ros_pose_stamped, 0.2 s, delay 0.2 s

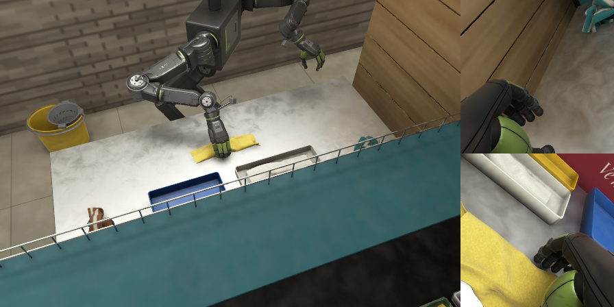R 251 -502 877, 1 3 -100, 68 -73 -2, 67, tips 15 6 125, 21 88 125, 4 88 125, -13 88 122, -28 90 109. L 497 0 1001, 17 0 -98, -98 5 -17, 41, tips 15 -19 124, 21 -75 125, 4 -75 125, -12 -75 121, -27 -77 110. Base. Camera 706 -1508 2164, -25 59 -77, 93 36 -2
right_pose: {position: {x: 0.2512, y: -0.5022, z: 0.8765}, orientation: {x: -0.930, y: -0.366, z: -0.013, w: 0.014}}
right_gripper: {position: 0.0666}
right_thumb: {thumb_x: 0.0148, thumb_y: 0.0060, thumb_z: 0.1246}
right_index: {index_x: 0.0212, index_y: 0.0876, index_z: 0.1253}
right_middle: {middle_x: 0.0039, middle_y: 0.0876, middle_z: 0.1252}
right_ring: {ring_x: -0.0126, ring_y: 0.0878, ring_z: 0.1216}
right_little: {little_x: -0.0279, little_y: 0.0902, little_z: 0.1089}
left_pose: {position: {x: 0.4974, y: 0.0003, z: 1.0014}, orientation: {x: -0.685, y: 0.723, z: -0.062, w: 0.062}}
left_gripper: {position: 0.0410}
left_thumb: {thumb_x: 0.0146, thumb_y: -0.0191, thumb_z: 0.1244}
left_index: {index_x: 0.0211, index_y: -0.0750, index_z: 0.1253}
left_middle: {middle_x: 0.0040, middle_y: -0.0751, middle_z: 0.1254}
left_ring: {ring_x: -0.0120, ring_y: -0.0754, ring_z: 0.1214}
left_little: {little_x: -0.0274, little_y: -0.0773, little_z: 0.1097}
base: {forward: 0.0000, left: 0.0000, turn_left: 0.000}

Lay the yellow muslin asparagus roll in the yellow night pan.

right_pose: {position: {x: 0.2509, y: -0.5023, z: 0.8745}, orientation: {x: -0.930, y: -0.366, z: -0.013, w: 0.014}}
right_gripper: {position: 0.0606}
right_thumb: {thumb_x: 0.0148, thumb_y: 0.0100, thumb_z: 0.1246}
right_index: {index_x: 0.0212, index_y: 0.0826, index_z: 0.1253}
right_middle: {middle_x: 0.0039, middle_y: 0.0834, middle_z: 0.1250}
right_ring: {ring_x: -0.0126, ring_y: 0.0838, ring_z: 0.1216}
right_little: {little_x: -0.0279, little_y: 0.0862, little_z: 0.1089}
left_pose: {position: {x: 0.4973, y: 0.0005, z: 1.0014}, orientation: {x: -0.685, y: 0.723, z: -0.062, w: 0.062}}
left_gripper: {position: 0.0411}
left_thumb: {thumb_x: 0.0147, thumb_y: -0.0196, thumb_z: 0.1244}
left_index: {index_x: 0.0210, index_y: -0.0743, index_z: 0.1252}
left_middle: {middle_x: 0.0041, middle_y: -0.0745, middle_z: 0.1254}
left_ring: {ring_x: -0.0125, ring_y: -0.0749, ring_z: 0.1214}
left_little: {little_x: -0.0273, little_y: -0.0769, little_z: 0.1097}
base: {forward: 0.0001, left: -0.0002, turn_left: 0.000}
